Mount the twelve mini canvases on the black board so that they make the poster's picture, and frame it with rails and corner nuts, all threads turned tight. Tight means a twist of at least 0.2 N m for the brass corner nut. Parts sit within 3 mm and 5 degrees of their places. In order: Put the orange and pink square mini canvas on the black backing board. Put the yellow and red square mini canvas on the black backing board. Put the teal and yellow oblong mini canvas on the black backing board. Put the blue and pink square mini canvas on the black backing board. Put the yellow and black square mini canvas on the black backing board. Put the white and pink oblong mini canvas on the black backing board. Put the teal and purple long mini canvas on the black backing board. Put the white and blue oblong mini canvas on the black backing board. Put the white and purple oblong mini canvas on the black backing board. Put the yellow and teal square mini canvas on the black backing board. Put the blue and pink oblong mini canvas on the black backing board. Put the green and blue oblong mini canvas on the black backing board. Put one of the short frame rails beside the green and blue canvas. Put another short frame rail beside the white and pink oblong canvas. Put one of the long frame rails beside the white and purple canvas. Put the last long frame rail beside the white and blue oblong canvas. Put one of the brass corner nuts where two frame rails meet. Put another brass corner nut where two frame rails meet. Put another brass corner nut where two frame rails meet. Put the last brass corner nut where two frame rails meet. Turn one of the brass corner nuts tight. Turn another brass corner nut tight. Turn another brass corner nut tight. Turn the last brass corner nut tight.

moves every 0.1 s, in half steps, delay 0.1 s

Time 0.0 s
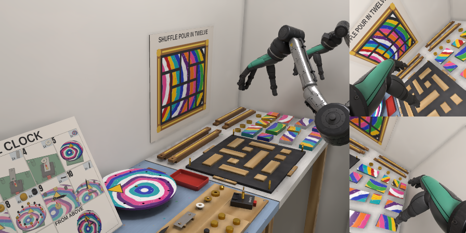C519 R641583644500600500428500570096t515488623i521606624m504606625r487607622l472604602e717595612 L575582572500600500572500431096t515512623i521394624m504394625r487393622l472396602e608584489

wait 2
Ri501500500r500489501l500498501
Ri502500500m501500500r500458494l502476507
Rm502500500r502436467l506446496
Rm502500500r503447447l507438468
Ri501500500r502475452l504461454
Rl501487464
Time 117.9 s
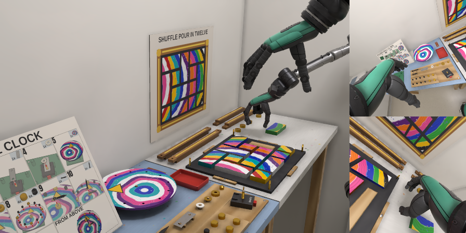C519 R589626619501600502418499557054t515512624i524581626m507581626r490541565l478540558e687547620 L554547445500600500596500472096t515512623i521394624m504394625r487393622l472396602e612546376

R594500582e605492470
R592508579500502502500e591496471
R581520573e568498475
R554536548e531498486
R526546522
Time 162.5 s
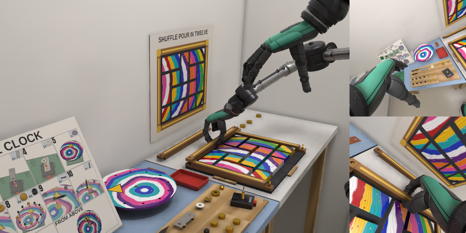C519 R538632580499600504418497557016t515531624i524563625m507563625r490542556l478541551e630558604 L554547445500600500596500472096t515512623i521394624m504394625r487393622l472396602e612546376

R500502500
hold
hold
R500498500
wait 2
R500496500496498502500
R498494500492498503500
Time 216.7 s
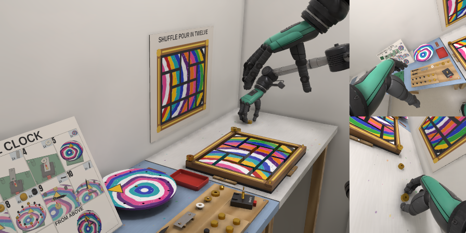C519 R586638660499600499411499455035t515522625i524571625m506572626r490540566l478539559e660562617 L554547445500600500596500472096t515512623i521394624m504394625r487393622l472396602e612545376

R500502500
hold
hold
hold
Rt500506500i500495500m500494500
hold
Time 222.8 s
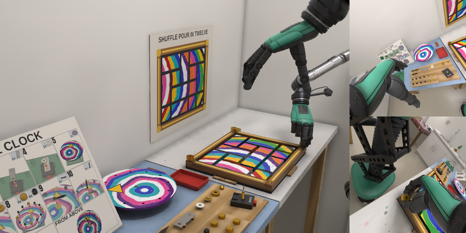C519 R620631576499600501473501404017t515530625i524561625m506562625r490543556l478542551e696543618 L554547445500600500596500472096t515512623i521394624m504394625r487393622l472396602e612546376

R502500500500590500500 Le498502502
R500500498500578500500
R500500498500564500500
R500500498500542502500
hold
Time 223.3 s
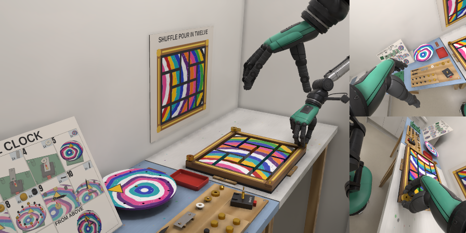C519 R620631576500600502417501444017t514530625i524561625m506563625r490543556l478542551e705537615 L554547445500600500596500472096t515512623i521394624m504394625r487393622l472396602e612546376

Rt503517495i499495499m499490496
R500500500500500500500
Rt503516495
Rt501508498i499497499m500495498
Rt499500500i500500499m501500500
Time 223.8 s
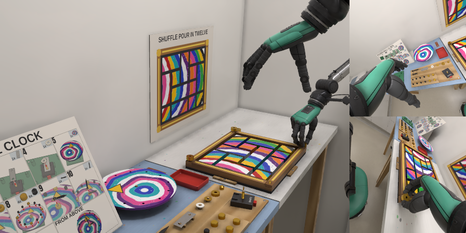C519 R619631576499600502415500448018t515529625i524562625m506563626r490543556l478542551e705537615 L554547445500600500596500472096t515512623i521394624m504394625r487393622l472396602e612546376

Rt499499500i500501500m501501500
Rt500499500i500502500m500502500
Rt500499500i500502500m500502500
Rt500497500i500503500m500503500
Rt500493499i500507500m500507500r500499502l500499501
R500498500t500495499r500498506l501498505
Rm500504499r500498504l500499504
Rm500501500r500498506l501499506
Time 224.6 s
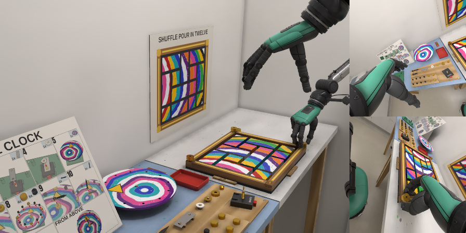C519 R620631576499600502415500448033t514522624i524570625m506571626r490542559l478540553e705537615 L554547445500600500596500472096t515512623i521394624m504394625r487393622l472396602e612546376

Rt501500500r500499505
Rr500499505l501499504
R493484508r500500502l500500502
R482462521500496500500t500501500r500500501
R460460547500490500500
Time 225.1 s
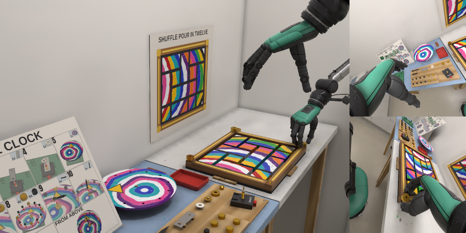C519 R619629577499600502415500447034t515522624i524570625m506571626r490540565l479539559e706536614 L554547445500600500596500472096t515512623i521394624m504394625r487393622l472396602e612546376

R432480579500484500500
R410496601500478500500
R403500607500476500500
R405500607500476500500
R407500605500478500500
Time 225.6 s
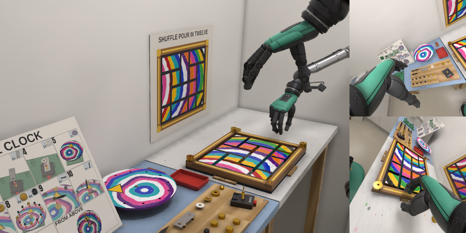C519 R600625599499600501425500434033t515523624i524570625m506571626r490540566l478539559e691545620 L554547446500600500596500472096t515512623i521394624m504394625r487393622l472396602e612546376

R407502607500478500500
R407502607502478500500
R414508598502478500500e378538490
R427514585502482500500
R438518573504486500500
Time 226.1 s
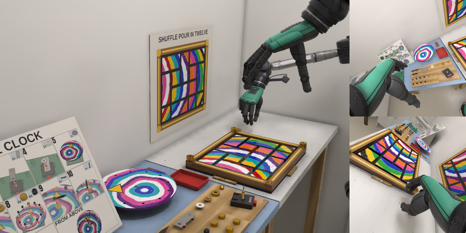C519 R577626624499600499440499420033t515523624i524571625m506571626r490540566l478539559e661556619 L554547446500600500596500472096t515512623i521394624m504394625r487393622l472396602e611546376

R460536551504490500500
R482554529
R497548512
R502524506
R500504504502500500500
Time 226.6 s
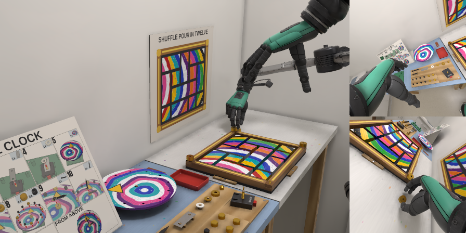C519 R569635633499600499445499416033t515523624i524571625m506571626r490540566l478539559e647563613 L554547445500600500596500472096t515512623i521394624m504394625r487393622l472396602e611546376

hold
R500500500
hold
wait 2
R502512500t500499500i500501500
R502522500
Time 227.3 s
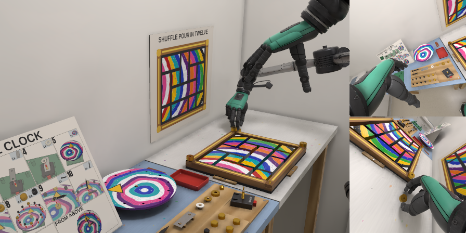C519 R569635633499600500445499416033t515523624i524571625m506571626r490540566l478539559e646563612 L554547445500600500596500472096t515512623i521394624m504394625r487393622l472396602e611546376

R500522500
Rm500501500
R500502500
Rm500501500
hold
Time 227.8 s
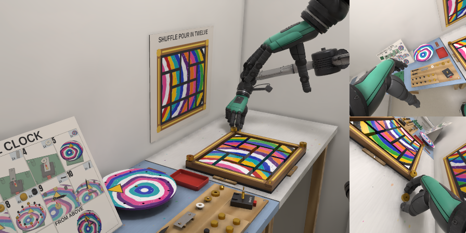C519 R569638633499600500445499416034t515522624i524571625m506572625r490540566l478539559e645565611 L554547445500600500596500472096t515512623i521394624m504394625r487393622l472396602e611546376

hold
Rt500504500i500495500m500495500
hold
Rt500504500m500495500
Rt500504500i500495500m500495500
Rt500504500i500495500m500495500
Rt500504500m500495500
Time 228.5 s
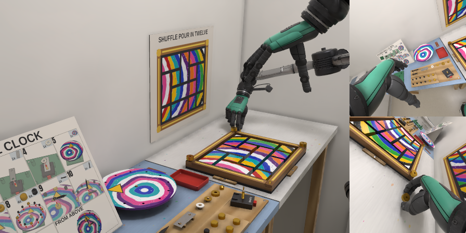C519 R569638633499600500445500416024t515526624i524565625m506565625r490540566l478539559e645565611 L554547445500600500596500472096t515512623i521394624m504394625r487393622l472396602e611546376

Rt500505500i500495500m500495500
Rt500501500i499495500m500499500
Ri499497500
Rt501510498i499497499m500496498
Rt501518495i499494497m500492496r500500497l500500498
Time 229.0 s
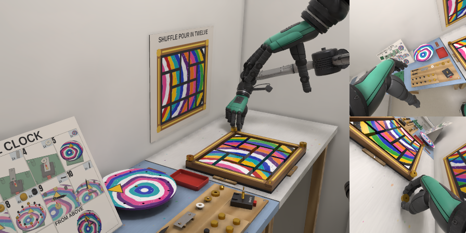C519 R569638633499600500445500416020t515526625i524561626m506562626r490540566l478539559e645565611 L554547445500600500596500472096t515512623i521394624m504394625r487393622l472396602e611546376

Rt502524492i498491496m500489495l501500497
R500484498r500500497
R498454496t502519494m499490496r500500497l501501498
R498432476500504500500t501515496i499493498m499491497r500500497l501501498
R501432438500508500500l500500498e563458535
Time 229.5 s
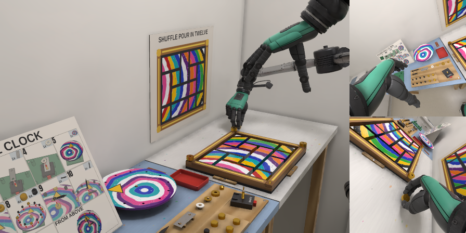C519 R569631631499600500444500417017t515529624i523561625m506562625r490540561l479540555e650561615 L554547446500600500596500472096t515512623i521394624m504394625r487393622l472396602e611546376

R502450400500512500500r500500497l500500498e574462530
R504476374498514500500l500500498e563472521
R505494364498516502500t502518495i499492498m500490496r500501497l500501498
R503498360498516502500t502520494i499491497m499489495l500501498
R503496360498516502500t502522493m499488495
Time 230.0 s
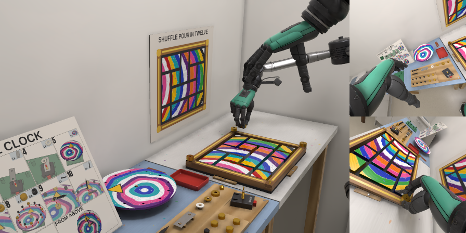C519 R570625602499600502434501425017t515529624i524560625m507562626r490541557l479541552e664555620 L554547445500600500596500472096t515512623i521394624m504394625r487393622l472396602e612546376

R503498360498516500500r499501499l500501499
R505498360498516500500i498491497l500501499
R503498360498516500500r500501499
R503496362498516500500e464502493
R503498360498516500500e451506488
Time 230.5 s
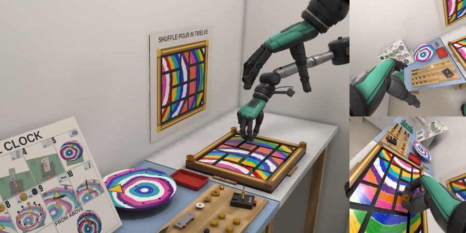C519 R571625566499600502424501435017t515529624i524560625m506562626r490542556l478542551e660555619 L554547445500600500596500472096t515512623i521394624m504394625r487393622l472396602e612546376

R505498362498516500500
R505500362498518500500
R505498362500518500500
R503498362500516500500
R503498364500516500500e413542439
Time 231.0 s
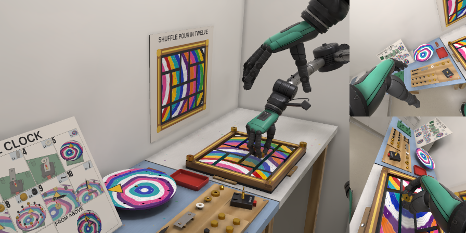C519 R571625531499600502415500447017t515529624i524560625m506562626r490542556l478542551e643563611 L554547445500600500596500472096t515512623i521394624m504394625r487393622l472396602e612545376

R503498366500518500500e411542427
R503506386500514502500e427540428
R504520420500510502500e454536442
R503526458
R501516484500502500500t501518494i498492497m500490496r499501500
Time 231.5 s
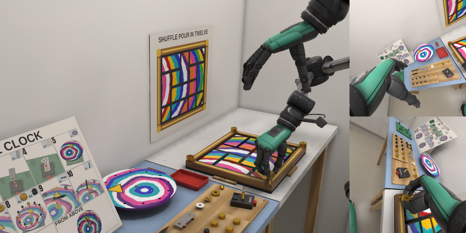C519 R572628506499600502410500456017t515529624i524560625m506562626r490542556l478542551e627572596 L554547445500600500596500472096t515512623i521394624m504394625r487393622l472396602e612546376

Rt501515496i499494498m500492497
hold
Ri499494498m500491496
hold
hold
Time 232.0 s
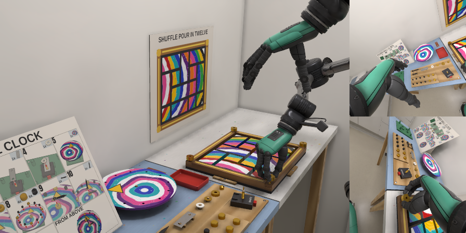C519 R572629506499600502410500456017t515529624i524560625m506562626r490543556l478542551e627573595 L554547445500600500596500472096t515512623i521394624m504394625r487393622l472396602e612546376

hold
R500502498
R498504496
R498506496
hold
R500506500
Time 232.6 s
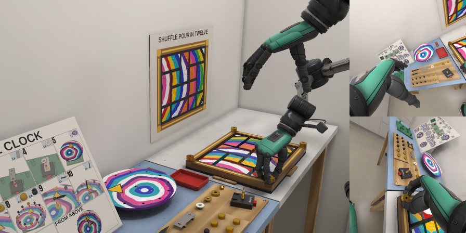C519 R571630506499600502410500456017t515529624i524560625m506562626r490543556l478542551e627573594 L554547445500600500596500472096t515512623i521394624m504394625r487393622l472396602e612546376

R500508500
hold
R500502500
Rt502518495
Rt502517495
hold
Rt503520494i499493498m499490496
R500500500500508500500t502516495i499495498m499492497
R500502500500540500500t502517495i499494498m499491497
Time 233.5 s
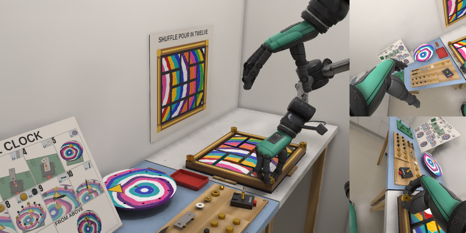C519 R571631506499600502410500457017t515529625i524560625m506561625r490543556l478542551e627574594 L554547445500600500596500472096t515512623i521394624m504394625r487393622l472396602e612546376

R498502500500578500500t502516495m500492497e487540455
R498502502500598500500t502517495m500491496
R498500502500604500500t503519494i498493498m500490496
R498500502502604500500t503521493i498492497m499489495e477546410
R498502502502602500500t503522493
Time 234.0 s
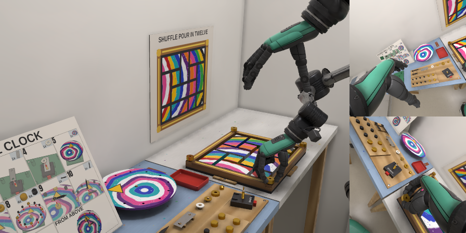C519 R571631506499600501404499526017t515529624i524560625m506561625r490543556l478542551e623585578 L554547445500600500596500472096t515512623i521394624m504394625r487393622l472396602e612545376

R498500502502588500500
R498500500502572500500e473496440
R500502500500564500500e439434461
R500502502500572500500e419392462
R500502504500588498500e428390446
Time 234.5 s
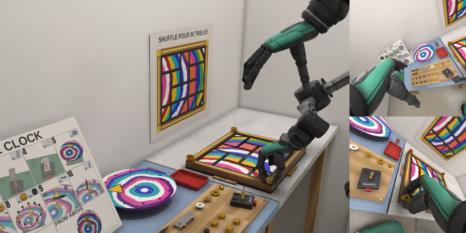C519 R571631506498600500443499582016t515530624i524560625m505562625r490543556l478542551e612578564 L554547446500600500596500472096t515512623i521394624m504394625r487393622l472396602e612545376

R500500502502588498500e452418442 Le496506502
R500500502502572498500e475452456
R500500502500544498500
R500500502498520498500e497492490
hold
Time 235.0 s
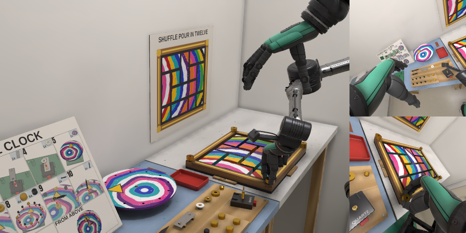C519 R571631506499600502497498600016t515530624i524559625m505562625r490543556l478542551e606567554 L554547445500600500596500472096t515512623i521394624m504394625r487393622l472396602e611546376

Rt500515496i499495499m501492497
Rt500514496
Rt500507498i500498499m500496498
Rt500501500i500500499m499500500
Rt500499500i500501500m499501500
Rt500499500i500502500m499502500
Rt500499500i500502500m500502500
Rt500497500i500503500m500503500
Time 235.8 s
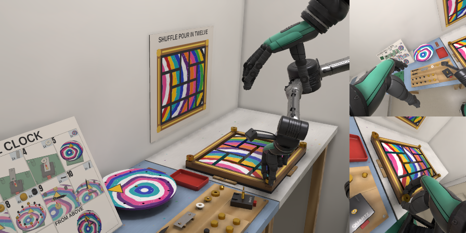C519 R571631506499600501498499600021t515527625i524562625m505564625r490543556l478542551e606566554 L554547445500600500596500472096t515512623i521394624m504394625r487393622l472396602e612546376

Rt500493499i500509500m500508500r500498503l500500502
Rt500494500m501507500r500498507l501498505
Rt500497500i500507501r500500505l500498503
Rr500500503l501498505
Rr500500502l500500503
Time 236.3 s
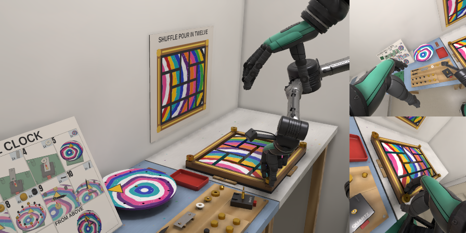C519 R571631506499600501498499600035t515521624i524571626m506572625r490541562l478540555e606566554 L554547445500600500596500472096t515512623i521394624m504394625r487393622l472396602e612546376

R500498500r500500502
R500488500r500500502l500500502
R500474500r500500502e492474501
R500464500e488462503
R500462500e490462503
